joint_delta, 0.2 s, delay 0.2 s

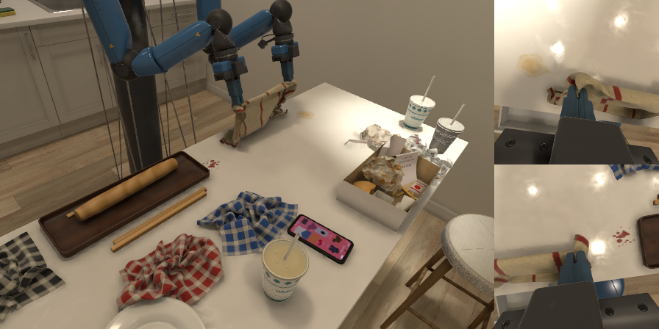R joints -40 7 118 -16 -105 33, 449 15 1094, 41 0 -91, -1 -100 -1, 3. L joints 12 -2 129 5 -107 -10, 452 276 1093, 36 -1 -93, -1 -100 1, 3. Torso joints 838. Base. Camera 1043 -650 1560, -48 61 -63, 73 67 9

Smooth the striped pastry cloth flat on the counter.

R575577310576540471502 L472584308473539516497 B500500500
